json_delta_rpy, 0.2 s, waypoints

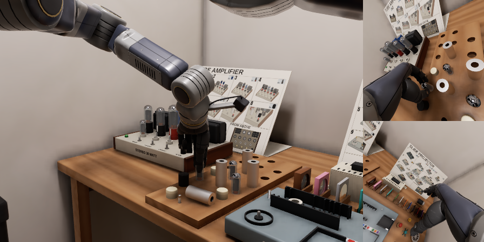R 481 -313 332, 0 0 -100, 100 0 0, 96, tips 15 -12 123, 21 106 124, 4 106 125, -13 107 122, -28 104 102. L 456 155 58, 0 1 -100, -77 -64 0, 15, tips 15 -32 124, 24 -62 125, 6 -62 125, -10 -40 65, -22 -39 59. Base. Camera -147 -355 342, 71 67 -22, 69 -73 0

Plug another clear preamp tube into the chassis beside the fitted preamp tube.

{"right": {"position": {"x": 0.1, "y": 0.0, "z": 0.0}}, "left": {"position": {"x": -0.3, "y": 0.0, "z": -0.2}, "grip": 0.00, "thumb": {"thumb_x": 0.7, "thumb_y": -11.6, "thumb_z": -3.3}, "index": {"index_x": -1.3, "index_y": 5.1, "index_z": -1.7}, "middle": {"middle_x": 0.0, "middle_y": 5.1, "middle_z": -1.7}, "ring": {"ring_x": 0.0, "ring_y": 0.0, "ring_z": -2.4}, "little": {"little_x": 1.0, "little_y": -0.8, "little_z": -2.3}}, "base": {"forward": -0.1, "left": 0.0, "turn_left": 0.0}}
